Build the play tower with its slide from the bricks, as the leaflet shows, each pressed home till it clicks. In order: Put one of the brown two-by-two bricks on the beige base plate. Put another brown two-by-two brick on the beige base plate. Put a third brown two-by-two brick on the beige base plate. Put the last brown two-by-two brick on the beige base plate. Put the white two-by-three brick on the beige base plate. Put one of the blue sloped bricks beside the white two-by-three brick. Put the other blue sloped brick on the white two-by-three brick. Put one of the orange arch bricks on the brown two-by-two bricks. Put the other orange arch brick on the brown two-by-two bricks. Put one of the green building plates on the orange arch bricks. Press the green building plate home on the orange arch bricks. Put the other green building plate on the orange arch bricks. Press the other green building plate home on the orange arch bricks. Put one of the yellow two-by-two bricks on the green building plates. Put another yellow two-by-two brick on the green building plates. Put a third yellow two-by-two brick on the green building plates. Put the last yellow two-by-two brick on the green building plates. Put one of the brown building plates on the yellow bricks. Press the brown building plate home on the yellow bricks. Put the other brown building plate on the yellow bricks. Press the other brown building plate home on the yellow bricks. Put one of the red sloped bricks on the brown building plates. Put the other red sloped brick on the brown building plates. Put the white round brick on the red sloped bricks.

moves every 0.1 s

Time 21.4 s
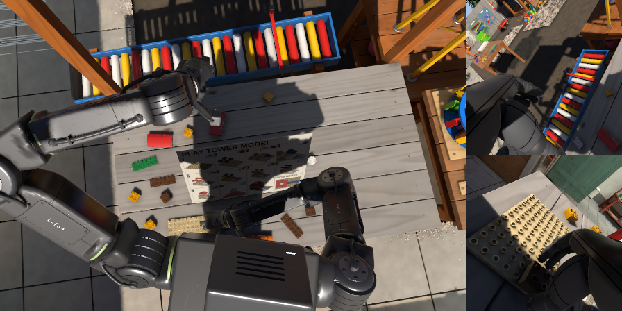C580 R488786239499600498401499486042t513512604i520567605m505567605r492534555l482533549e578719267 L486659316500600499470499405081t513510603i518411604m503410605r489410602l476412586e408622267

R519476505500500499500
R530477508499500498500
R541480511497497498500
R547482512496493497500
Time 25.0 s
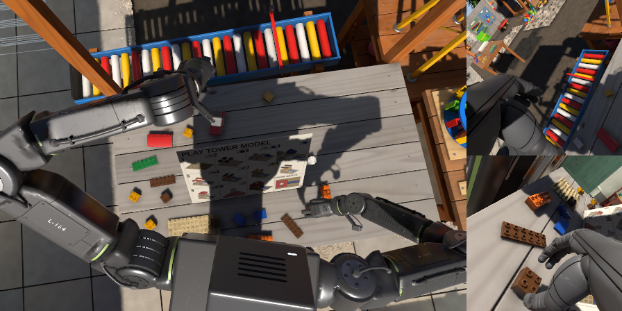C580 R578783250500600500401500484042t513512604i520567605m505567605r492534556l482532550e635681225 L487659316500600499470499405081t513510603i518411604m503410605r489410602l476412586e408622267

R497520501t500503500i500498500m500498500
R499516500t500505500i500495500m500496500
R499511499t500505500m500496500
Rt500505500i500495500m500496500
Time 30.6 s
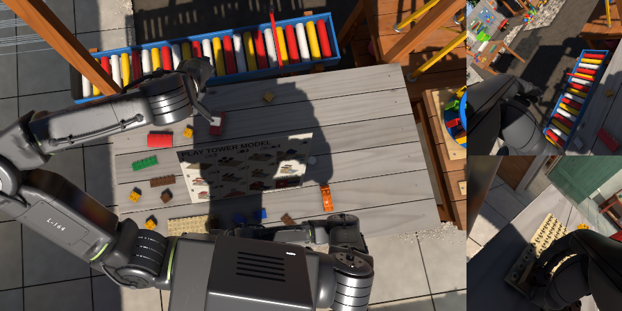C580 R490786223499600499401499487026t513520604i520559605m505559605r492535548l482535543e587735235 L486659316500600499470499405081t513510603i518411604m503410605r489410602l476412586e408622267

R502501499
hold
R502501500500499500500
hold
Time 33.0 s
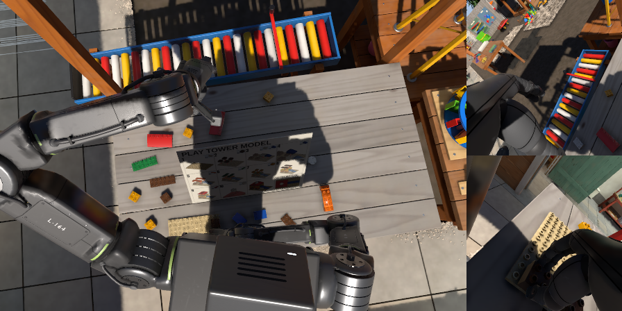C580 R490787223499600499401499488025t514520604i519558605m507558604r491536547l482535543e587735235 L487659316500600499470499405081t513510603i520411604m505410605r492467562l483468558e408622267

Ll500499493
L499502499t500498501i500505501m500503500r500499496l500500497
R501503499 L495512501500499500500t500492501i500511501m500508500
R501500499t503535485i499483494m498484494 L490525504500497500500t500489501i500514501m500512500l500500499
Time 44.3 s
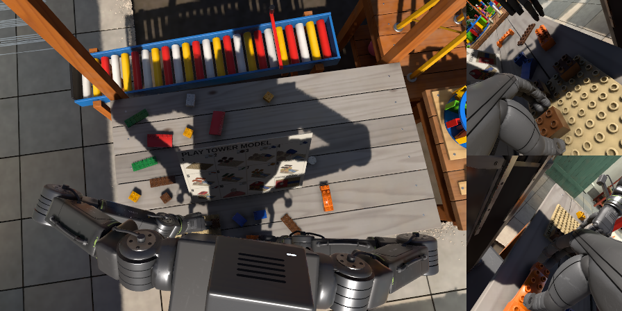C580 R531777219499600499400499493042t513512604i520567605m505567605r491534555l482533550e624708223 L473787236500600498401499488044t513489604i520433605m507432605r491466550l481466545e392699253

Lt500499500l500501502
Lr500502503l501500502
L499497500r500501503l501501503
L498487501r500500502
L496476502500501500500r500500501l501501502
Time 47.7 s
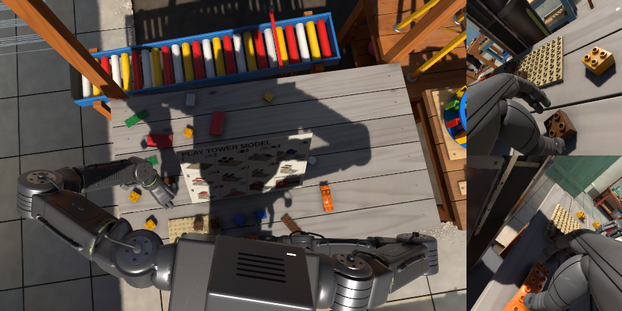C580 R531777219499600499400499493042t513512604i520567605m505567605r491534555l482533550e624708223 L441786262500600500439500579041t513488604i520434605m506434605r492466555l482467550e390684260

L500511499t500495500i500505500m500504500
Lt500495500i500505500m500504500
Lt500496500i500505500m500504500
Lt500496500i500505500m500504500
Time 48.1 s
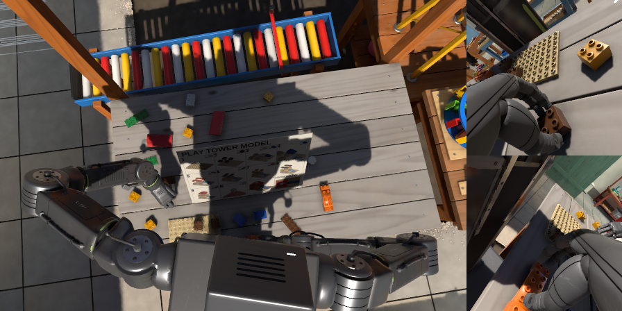C580 R531777219499600499400499493042t513512604i520567605m505567605r491534555l482533550e624708223 L441789262500600500439500579030t513482605i520440605m506439605r492466555l482467550e391686261

Lt500501500i499500500m500504500
Lt500497500i499501500m500501500
L501498499t501489498i499504499m500503499r500500499l500500499
L503488496500501500500t501482496i499508498m499505498r500500497l501500498
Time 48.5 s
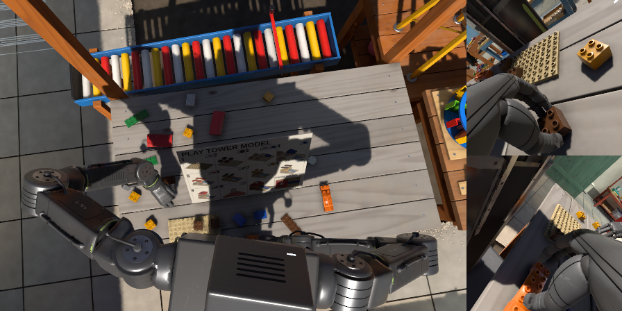C580 R531777219499600499400499493042t513512604i520567605m505567605r491534555l482533550e624708223 L441789262500600500439500579028t513482605i519441605m506441605r492466555l482467550e391686261

L507478490500503500500t501481495i499509498m499508497
L517478477500508500500t501481495i499511498m499509497l501499498
L528483463500513500500t502482495m500509497r500500498l501500498
L537489453500517500500r500500498l500500498e509514510
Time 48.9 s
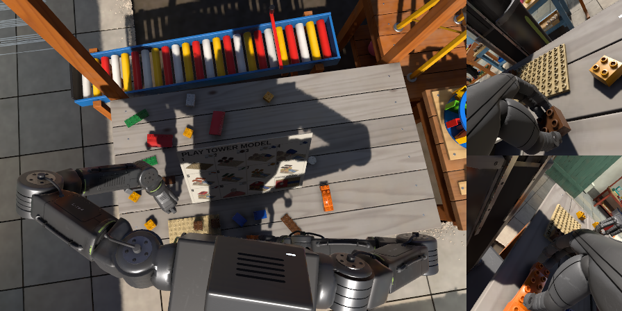C580 R531777219499600499400499493042t513512604i520567605m505567605r491534555l482533550e624708223 L447782255500600500446500584026t512481605i519442606m505441605r492466552l483467547e390684260

L541491449500519500500r500500498l500500498e516522516
L542492447500520500500
L541491447500519500500r500500498l500500498
L539492449500518500500
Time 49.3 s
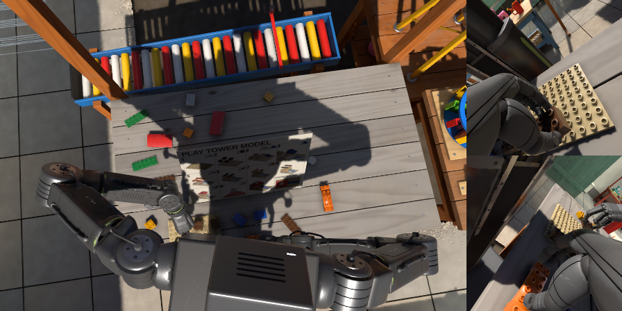C580 R531777219499600499400499493042t513512604i520567605m505567605r491534555l482533550e624708223 L461779237499600500467499594026t512481604i519442606m505441605r492466550l482467545e397693267

L536494453500517500500
L530500461500514499500r500499498l500499499
L523507470499511499500
L513516482
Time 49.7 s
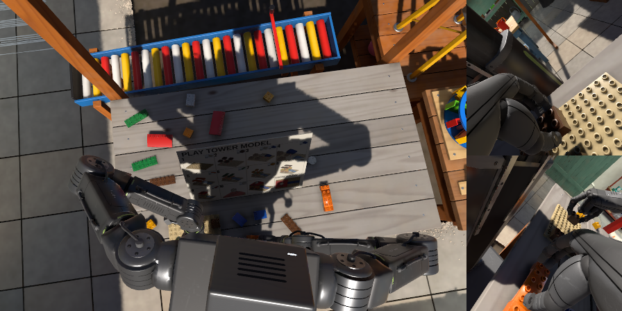C580 R531777219499600499400499493042t513512604i520567605m505567605r491534555l482533550e624708223 L473779222500600500485500599026t512481604i519442606m505441605r492465548l482466544e410707272

L506520492
L501515498
hold
hold
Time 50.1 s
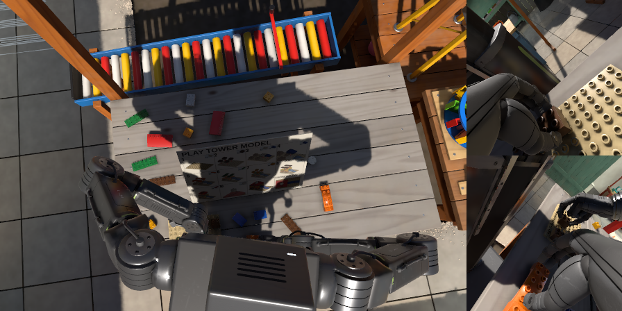C580 R531777219499600499400499493042t513512604i520567605m505567605r491534555l482533550e624708223 L475784221500600500487500599026t512481604i519442606m505441605r492465548l482466543e414710272

hold
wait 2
L499501499
hold
hold
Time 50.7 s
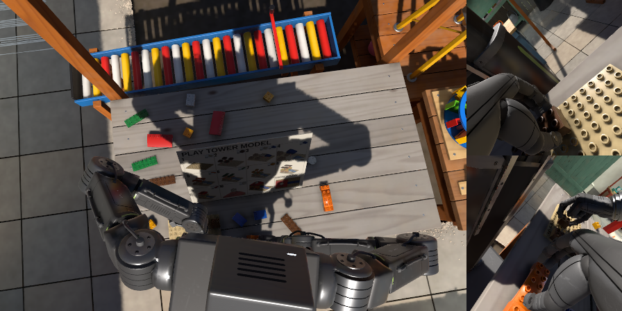C580 R531777219499600499400499493042t513512604i520567605m505567605r491534555l482533550e624708223 L474784221500600500487500599026t512481604i519442606m505441605r492465548l482466543e413710272

hold
L500501500500500502500
L500502500500500503500
L500503500
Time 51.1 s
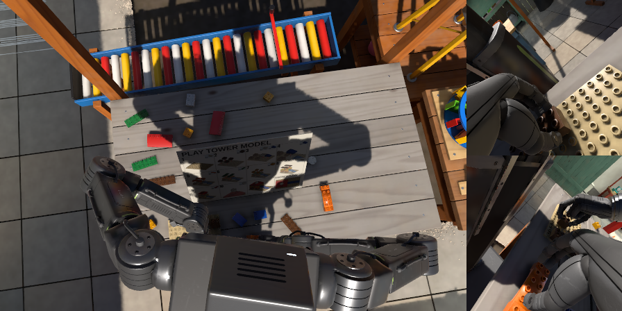C580 R531777219499600499400499493042t513512604i520567605m505567605r491534555l482533550e624708223 L474785221498600499487500599026t512481604i519442606m505441605r492465548l482466543e414711272

L500504500
L500505499
L500505499
hold
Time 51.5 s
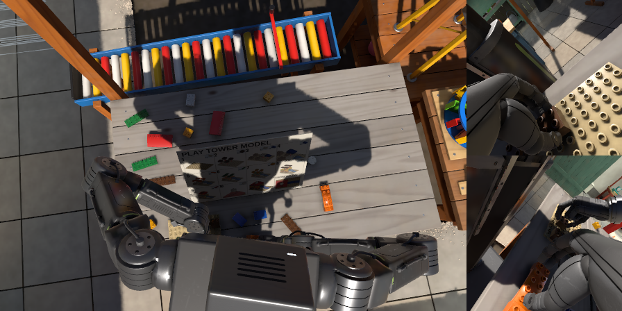C580 R531777219499600499400499493042t513512604i520567605m505567605r491534555l482533550e624708223 L474786221497600499487500599026t513481604i519442606m505441605r492465548l482466543e415712272

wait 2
L500504500t503471489i499516494m499513495r500499500l500499500
L500506500t505458479i498523491m499520491
L499508500t506457477i497524490m499521490
L499509500m499521491
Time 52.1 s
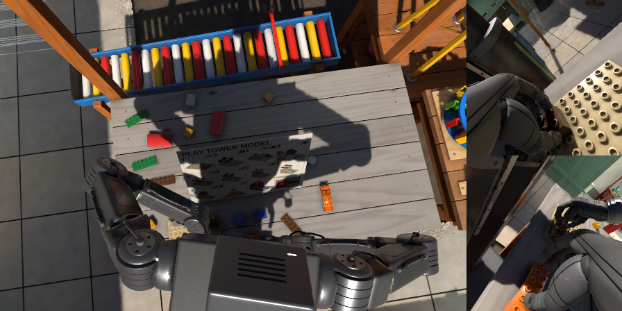C580 R531777219499600499400499493042t513512604i520567605m505567605r491534555l482533550e624708223 L475788221497600499487500599025t513480604i520442605m506442604r492464548l482465543e415712272

Lr499499499
L500506500500500500500t506457476m499521491l500500499
L500506500
hold
L500506500500500500500
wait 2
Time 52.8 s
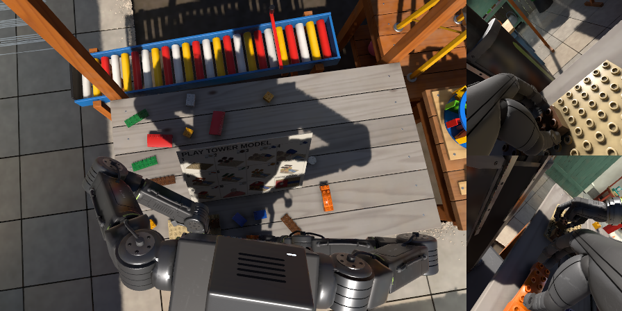C580 R531777219499600499400499493042t513512604i520567605m505567605r491534555l482533550e624708223 L474788221497600499488501599025t512480604i517442605m504442604r491464547l481465542e415712272

R503495511 L501503499
R507489524 L501500499t505466485i500518494m501516494
R512483536499499500500 Lt501487497i500506499m500506499
R516479542498498500500 L500500500t500501500i500499500m499500500
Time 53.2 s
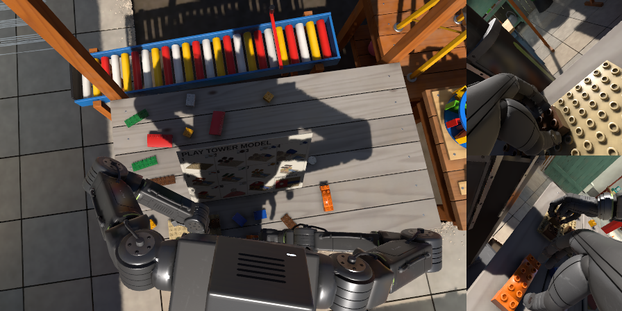C580 R533774226499600499400499493042t513512604i520567605m505567605r491534555l482533550e626705227 L474788221497600499488501599026t512480604i518442605m505442605r491464547l481465542e416712272

R521474546497498501500 Li499499500m499499500
R524470546496499502500e514456521 L499499500t500501500i499498500m500498500
R527465543497502504500 L499491500t500501500i499498500m500498500
R529462540498505506500 L498483502t500506500i500495500m500495500r500501501l500500501
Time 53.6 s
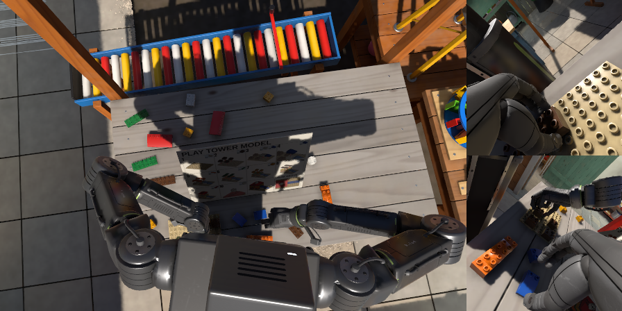C580 R540765241498600495400497491042t513512604i520567605m505567605r491534555l482533550e631690234 L474787221497600499488501599031t512482604i517439605m504439605r491464547l481465542e415711272

R531459534501509509500 L494479509500498500500t501508500i501493500m501493500r500500503l501502502
R533458529503513512500 L490479518499496499500t501505500i502495500r500501503l500501503
R534459522504515514500 L484480526499494499500i502499500m501498500r500502506l501501505
R534462518505514516500 L481481531500492498500i502500500
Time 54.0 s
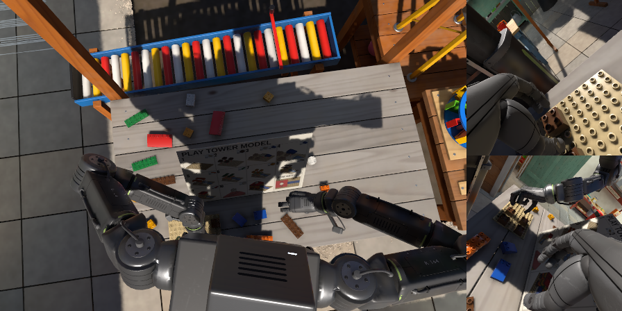C580 R552749254483599498402483505042t513512604i520567605m505567605r491534555l482533550e637675220 L471779227498600498484502599043t513489604i519433605m505433605r491465551l482466546e409704273

R534468511505512517500 L479481533501490498500t500499500r500500503l501501503
R534474505505510518500 L478482535501489498500r500500502l500501502
R534480500504507519500 L477482536501489498500l500500501
R532486497503505519500 L477482536501489498500l500500501
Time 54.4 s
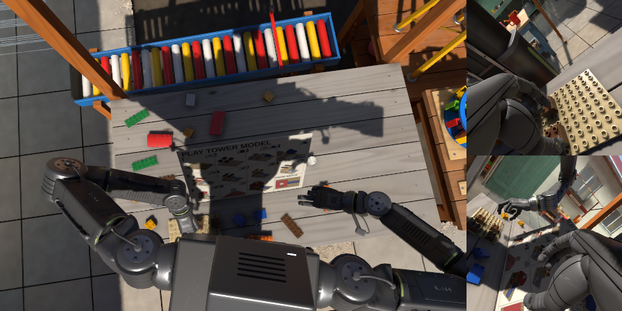C580 R564738257462592507409462515042t513512604i520567605m505567605r491534555l482533550e637667203 L464772239501600499471502596042t513488604i520433605m505433605r491466555l482467549e396691268

R522492498502503514500 L477482536502488498500r500500501
R510497498501501507500 L477482536502488498500
L478482537502488499500
L479482537502488498500
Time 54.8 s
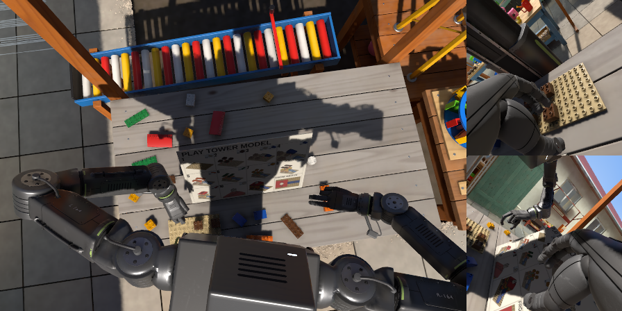C580 R569736257452587510415451517042t513512604i520567605m505567605r491534555l482533550e636666199 L456766252504600501457501590042t513488604i520433605m505433605r491466555l482467550e388681258

L481482537502487498500
R500500498 L482482537502487498500
L484482539502486498500
L486482539502486498500
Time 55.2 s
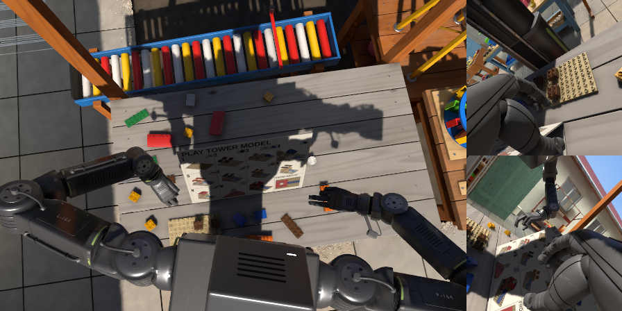C580 R569736257452587510415451517042t513512604i520567605m505567605r491534555l482533550e636665199 L449759266506600504443500582042t513488604i520433605m505433605r491466556l482467550e384675252

L488481540502486498500
L490481540502486498500
L493481541503485497500
L496482541503484497500
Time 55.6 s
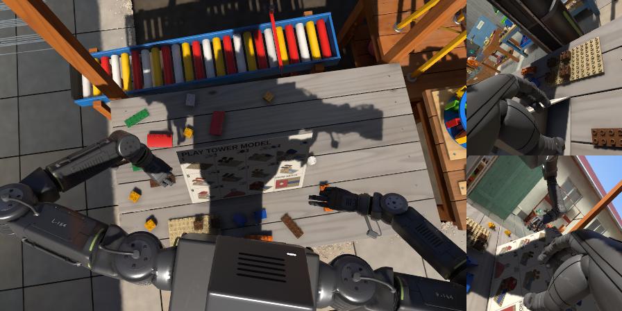C580 R569736257452587509415451517042t513512604i520567605m505567605r491534555l482533550e636665199 L445752281508599507429501571042t513488604i520433605m505433605r491466556l482467550e383673250

L499482542503484497500
L501482542503485498500
L505483541503485498500e505497514
L509484541503485498500e506496516
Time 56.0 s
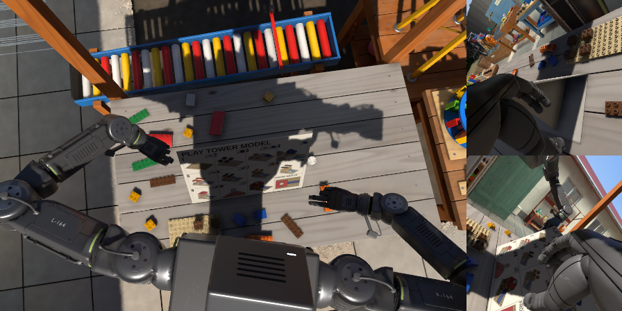C580 R569736257452587509415451517042t513512604i520567605m505567605r491534555l482533550e636665199 L445746297509599512417501556042t513488604i520433605m505433605r491466556l482467550e384672253

L513486540503485499500
L516487540503485499500
L520489539503486500500
L524490537503487500500
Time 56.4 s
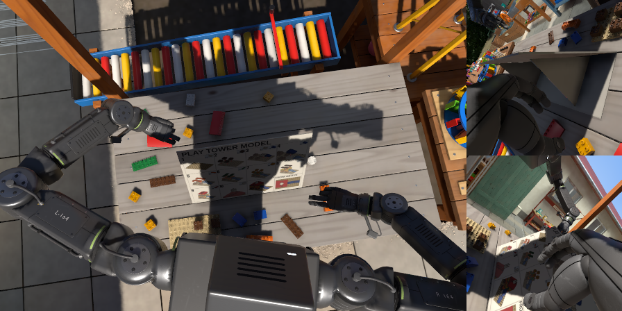C580 R569736257452587509415451517042t513512604i520567605m505567605r491534555l482533550e636665199 L451741312508598516408501540042t513488604i520433605m505433605r491466556l482467550e387671260

L527492536503488501500
L529493534503488501500e518498529
L530494533502488501500
L529495531502489501500
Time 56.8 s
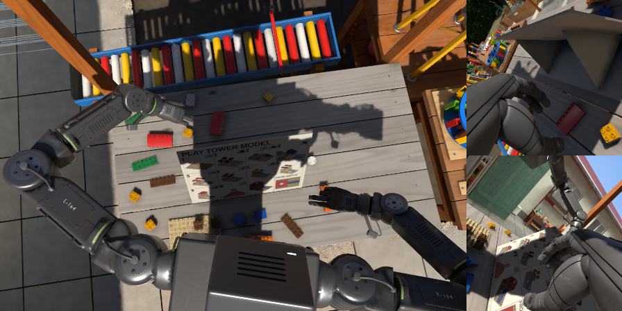C580 R569736257452587509414451517042t513512604i520567605m505567605r491534555l482533550e636665199 L460739325504598520403498526042t513488604i520433605m505433605r491466556l482467550e393671270

L528496529502490501500
L525497526502492500500
L521500524501493499500
L516503520500495498500
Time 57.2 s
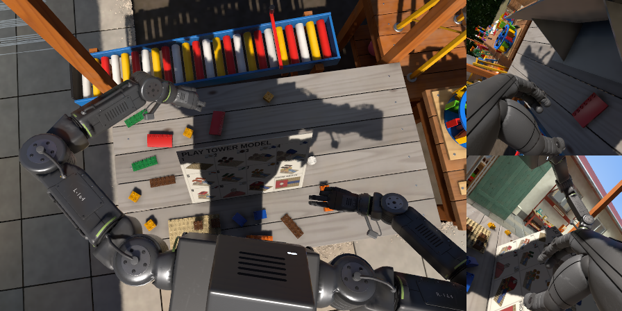C580 R569736257452587509415451517042t513512604i520567605m505567605r491534555l482533550e636665199 L470738335501598521401498515042t513488604i520433605m505433605r491466556l482467550e400672279

L510504513500497498500
hold
hold
hold
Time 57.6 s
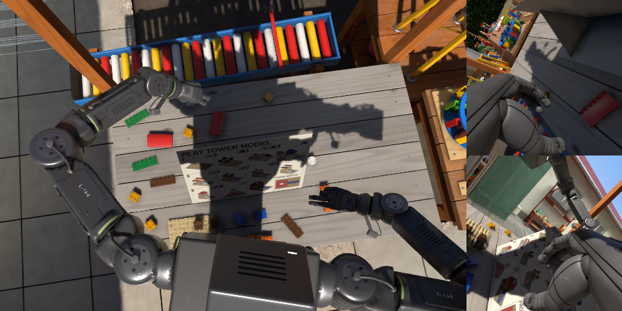C580 R569736257452587509415451517042t513512604i520567605m505567605r491534555l482533550e636665199 L472739339502598521401500512042t513488604i520433605m505433605r491466556l482467550e403673281

hold
hold
R500501500 L499501499
R500506499e500508500 L499506499e501504501
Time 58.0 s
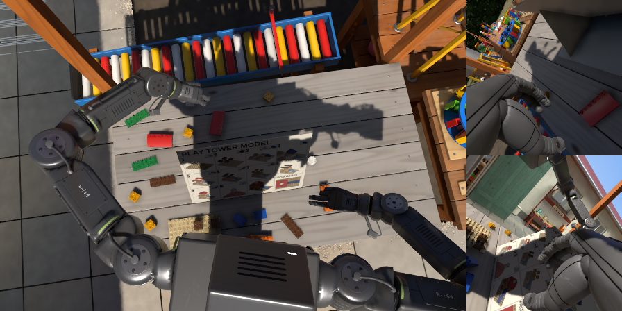C580 R569736257452587509415451517042t513512604i520567605m505567605r491534555l482533550e636665199 L472739339502598521401500512042t513488604i520433605m505433605r491466556l482467550e403673281

R500513499e500515499 L499513499e501511501
R499521499e500521501 L500521499e501519501
R499527499e501525504 L500527499e502525501
R499526499e501523504 L500525499e501524501
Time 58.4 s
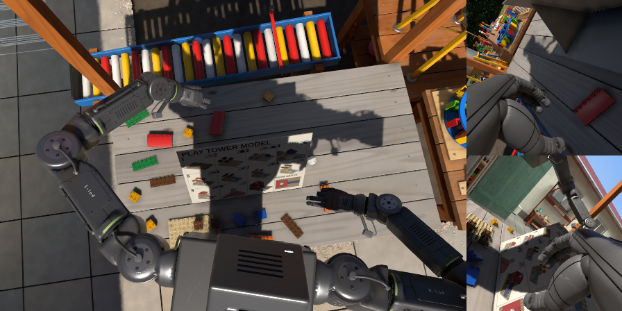C580 R569744257452587509415451517042t513512604i520567605m505567605r491534555l482533550e636672199 L472747339502598521401499512042t513488604i520433605m505433605r491466556l482467550e403679282

R500524500e500523502 L500523499e501523501
R500522499e500523501 L500522499e500523500
R500523499e500524500 L499523499e500525500
R500524499e500525500 L499524499e500525500
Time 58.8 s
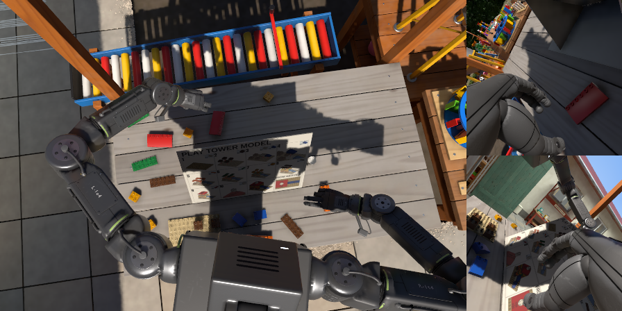C580 R569753257452587509415451517042t513512604i520567605m505567605r491534555l482533550e636680200 L472756339502598521401500512042t513488604i520433605m505433605r491466556l482467550e404687282

R499526499e500526501 L499525499e501526501
R499525499e500526501 L500525499e501526501
R499524499e500525500 L500523499e501526501
R500524499e500525500 L500524499e501525501
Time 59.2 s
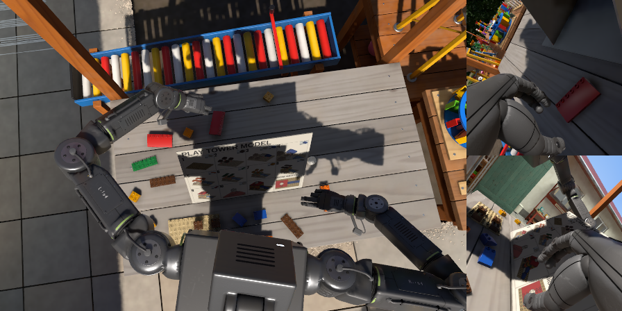C580 R569762257452587509415451517042t513512604i520567605m505567605r491534555l482533550e636689200 L472765339502598521401500512042t513488604i520433605m505433605r491466556l482467550e404696282

R500524499e500525500 L500524499e500525500
R500524499e500525500 L500524499e500525500
R500520499e499524497 L500520499e500524500
R500514499e499519496 L499514499e499518500
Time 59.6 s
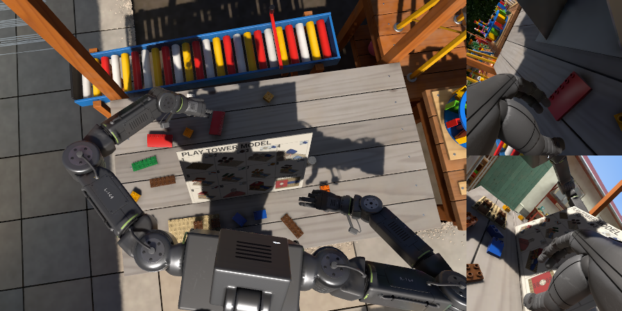C580 R569770257452587509415451517042t513512604i520567605m505567605r491534555l482533550e636698199 L472773339502598521401500512042t513488604i520433605m505433605r491466556l482467550e403705282

hold
R499502499
hold
hold
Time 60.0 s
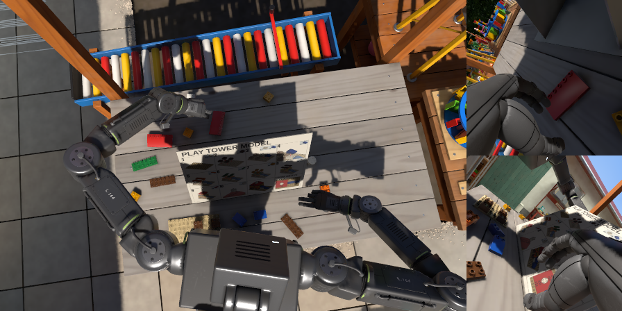C580 R569771257452587509415451517042t513512604i520567605m505567605r491534555l482533550e636701198 L472774339502598521401500512042t513488604i520433605m505433605r491466556l482467550e403707281

L500500500
hold
L498500502
L493502511500499500500
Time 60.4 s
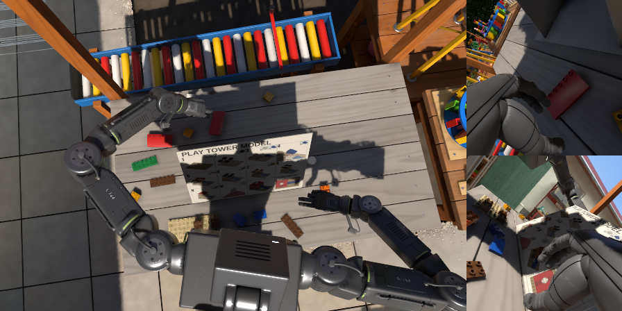C580 R569771257452587509415451517042t513512604i520567605m505567605r491534555l482533550e636701198 L472774340502598521401500512042t513488604i520433605m505433605r491466556l482467550e403707282

L488505521
L484507529500498499500
L482507532500498499500
L482507531
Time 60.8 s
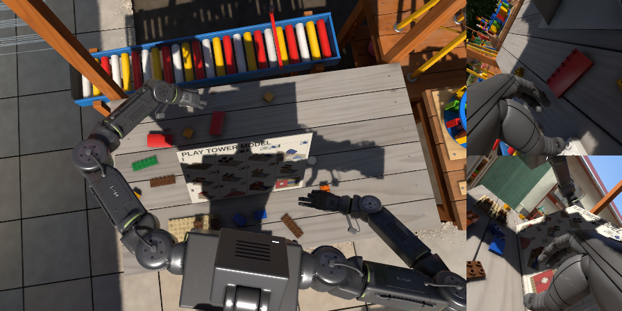C580 R569771257452587509415451517042t513512604i520567605m505567605r491534555l482533550e636701198 L466777350503598520401501510042t513488604i520433605m505433605r491466556l482467550e407710284

L484506527500498500500
L488507521
L491507515
L495505508
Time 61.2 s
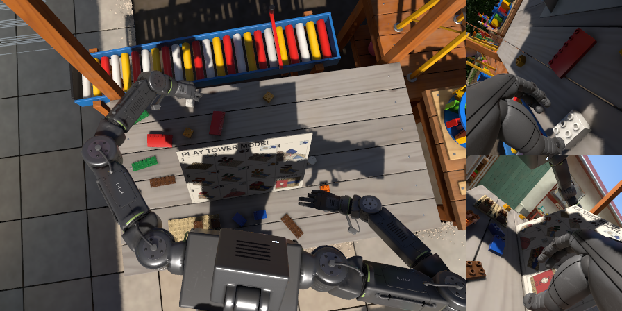C580 R569771257452587509415451517042t513512604i520567605m505567605r491534555l482533550e636701198 L462779357503598520400501509042t513488604i520433605m505433605r491466556l482467550e412714288

hold
hold
hold
L499508499
L500516499501500501500e505505501
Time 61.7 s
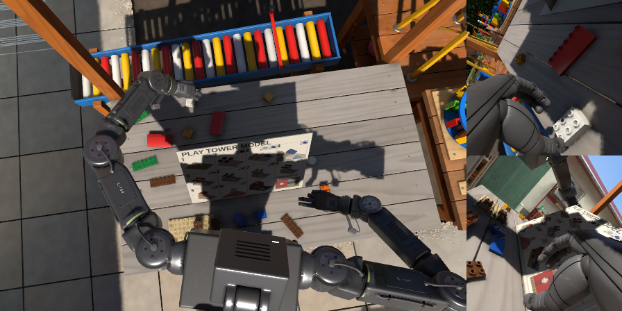C580 R569771257452587509415451517042t513512604i520567605m505567605r491534555l482533550e636701198 L462780358502598520400500509042t513488604i520433605m505433605r491466556l482467550e413715288

L500522499e507508502
L500521499t500497500i500503500m500502500e507508502
L500517498t500495500i500505500m500504500
L499510499t500495500i500505500m500504500
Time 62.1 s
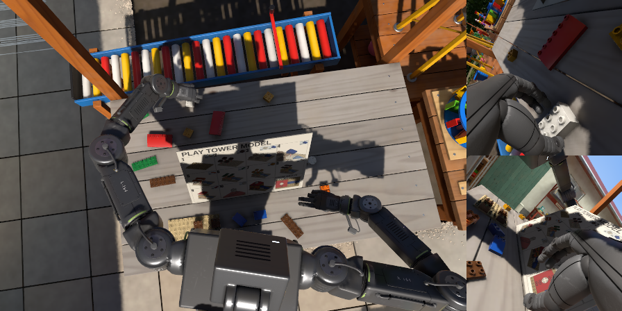C580 R569771257452587509415451517042t513512604i520567605m505567605r491534555l482533550e636701199 L462788358501598521400500509038t513486604i520436605m505435605r491466556l482467550e415718289

L499504499t500496500i500505500m500504500
Lt500496500i500505500m500504500
Lt500496500i500505500m500504500
L500500499t500501500i500501500m500504500
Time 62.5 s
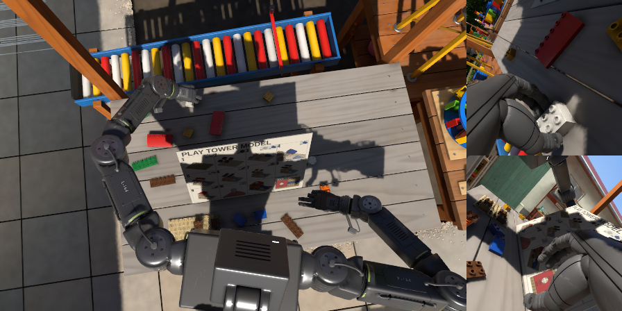C580 R569771257452587509415451517042t513512604i520567605m505567605r491534555l482533550e636701199 L462789358501598521400500509029t513482605i520441606m505440605r491466556l482467550e415718289

Lm500502500
L499498498t500492498i499504499r500500499
L498489494500501500500t501484496i499508498m500504498r500500497l501500498
L495480488500504500500t502480495i499510498m500507498
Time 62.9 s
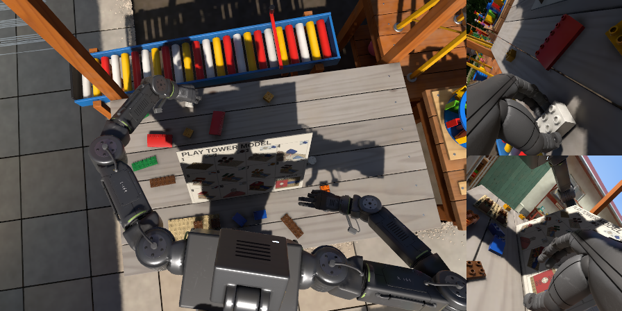C580 R569771257452587509415451517042t513512604i520567605m505567605r491534555l482533550e636701199 L461787357501598521400499510027t512481604i520441605m505441605r491466554l482467549e414718288

L490478472500509500500
L484484456500515500500m500508498r500500498l501500498
L480490444500519500500t502483496i499510497m500508497r500500498e464489471
L477493438499522499500r500500498l500500498e466490469
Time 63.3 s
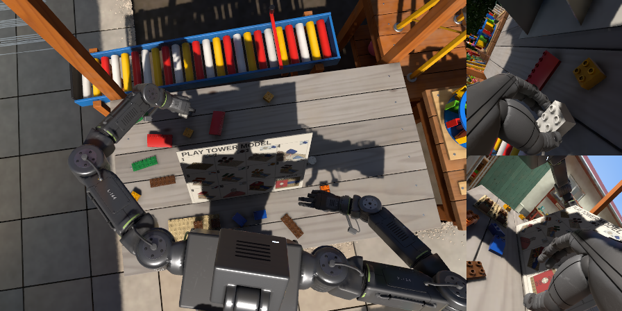C580 R569771257452587509415451517042t513512604i520567605m505567605r491534555l482533550e636701199 L456782342505598521404499527027t512481604i520442605m505441605r492466551l483467547e403713281

L477494436499523499500e468490467
L477495436499523500500r500500498l500500498
L477495435499523500500
L477495435499523500500
